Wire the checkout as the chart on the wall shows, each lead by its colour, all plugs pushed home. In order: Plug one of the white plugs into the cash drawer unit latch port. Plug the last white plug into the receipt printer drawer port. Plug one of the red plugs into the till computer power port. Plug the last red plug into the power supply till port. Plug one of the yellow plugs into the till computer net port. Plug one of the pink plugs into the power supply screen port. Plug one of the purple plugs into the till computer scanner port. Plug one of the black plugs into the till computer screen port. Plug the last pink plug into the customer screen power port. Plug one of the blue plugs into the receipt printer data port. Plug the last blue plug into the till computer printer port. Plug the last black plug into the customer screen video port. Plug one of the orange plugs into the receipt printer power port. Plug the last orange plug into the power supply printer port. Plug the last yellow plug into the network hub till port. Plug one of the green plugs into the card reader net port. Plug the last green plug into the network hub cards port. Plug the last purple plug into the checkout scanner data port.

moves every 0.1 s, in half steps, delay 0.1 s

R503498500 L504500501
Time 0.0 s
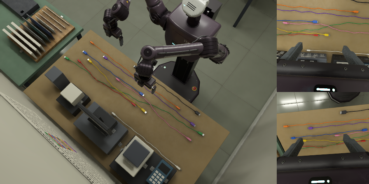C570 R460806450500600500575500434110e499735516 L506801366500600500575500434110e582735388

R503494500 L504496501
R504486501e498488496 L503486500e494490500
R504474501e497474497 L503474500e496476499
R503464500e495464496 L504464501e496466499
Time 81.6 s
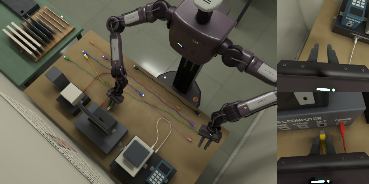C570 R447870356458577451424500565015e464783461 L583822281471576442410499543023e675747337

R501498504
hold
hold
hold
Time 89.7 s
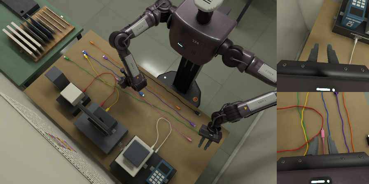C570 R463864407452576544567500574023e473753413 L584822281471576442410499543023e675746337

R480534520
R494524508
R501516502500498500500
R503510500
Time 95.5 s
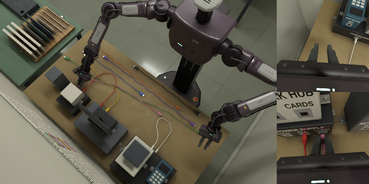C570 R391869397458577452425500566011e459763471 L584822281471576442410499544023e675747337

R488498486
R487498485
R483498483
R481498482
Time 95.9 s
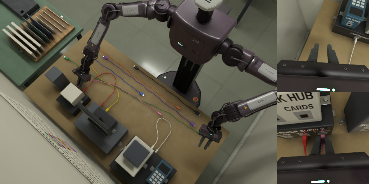C570 R390869396458578453425500566011e459764470 L584822281471576442410499544023e675747337

R500500500500500500500
R500498500498500501500
hold
hold
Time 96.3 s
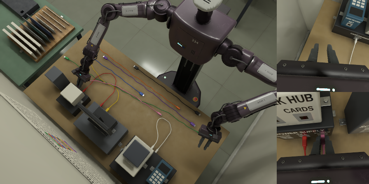C570 R390869396459578453425500566011e459764470 L583822281471576442410499543023e675747337

hold
hold
R501498502500500500500
hold
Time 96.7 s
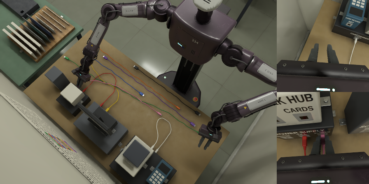C570 R390869396459578453425500566011e459764470 L583822281471576442410499543023e675747337

hold
hold
R501498502500500500512
hold
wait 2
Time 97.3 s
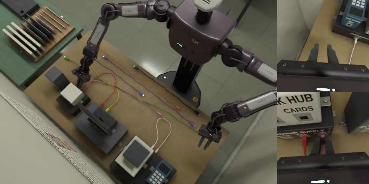C570 R390869396459578453425500566011e459764470 L583822281471576442410499543023e675747337

hold
hold
hold
R509484511498500501500 L524500485
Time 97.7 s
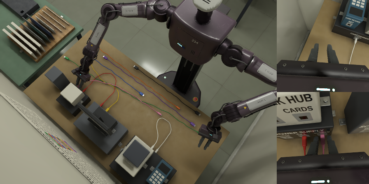C570 R390869396459578453425500566023e459764470 L583822281471576442410499543023e675747337

R524460524497500503500 L554500458
R549440532498496501500 L573500444
R576430526498490501500 L578498440500502500500
R597444505500484500500 L557498456
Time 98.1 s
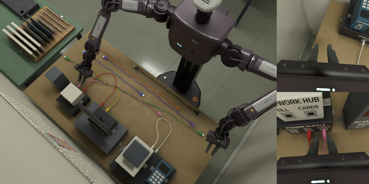C570 R398859401459577451423500564023e461759481 L595823272471576442410500544023e678740342

R609468473500476500506 L525500480
R615486452500470500500
R615492447500470500500
R617490448499470498500
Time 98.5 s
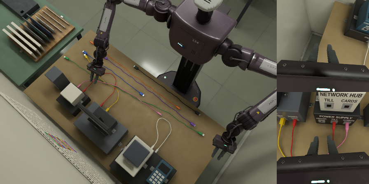C570 R422853395468577444413500549023e465755492 L600823267471576442410499544023e679737344

R619488451499470498500e494496490
R619488454500470500500e490494480 L504498505499500498500
R617486451500470500500
R617490451500472500500
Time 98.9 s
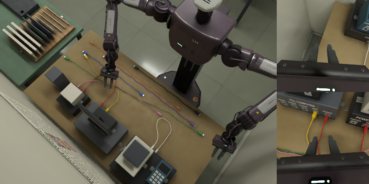C570 R448850384482576438404500528029e465755491 L600823267472576442410500544023e679737344

R617490451500472500500
R618492452499470498500
R618494452499470498500e478500442
R616498454499470498500
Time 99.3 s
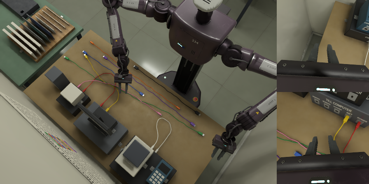C570 R475849373496576436400500506029e461756483 L600823267472576442410500544023e679737344

R616504454500470500500
R616512457500472500500
R616512454499472498500e493518405
R615514455499470498500e503518397
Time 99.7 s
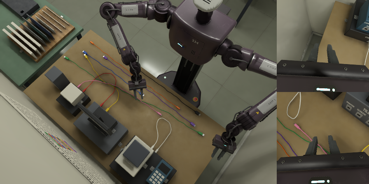C570 R501850362511576436401500483029e458758466 L600823267472576442410500544023e679737344

R616514457500470500500e508520397
R616512457498472501500e516526400
R616512457497472500500e526526400
R615512458499470498500
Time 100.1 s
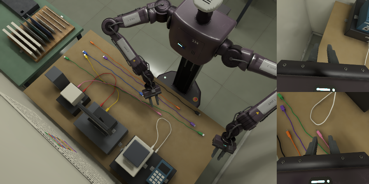C570 R527854352525576440408500461029e460763443 L600823267472576442410500544023e679737344

R615512458500470500500
R613512456500470500500
R615512458500472500500
R615512458499472498500
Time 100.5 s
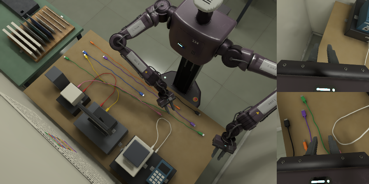C570 R553857342538576447419500441029e470769421 L600823267472576442410500544023e679737344

R613512459499470498500
R593510466500476500500
R567506479500484500500
R535502491499490498500
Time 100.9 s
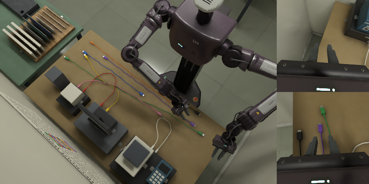C570 R576860333548576456432500427029e485773405 L600823267472576442410500544023e679737344

R510498499
hold
hold
hold
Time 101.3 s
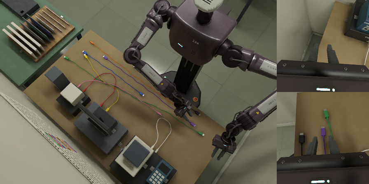C570 R579860332550575457434500425029e489774402 L600823267472576442410500544023e679737344

hold
R516520488500500503500
R530540476
R536546471501500502500
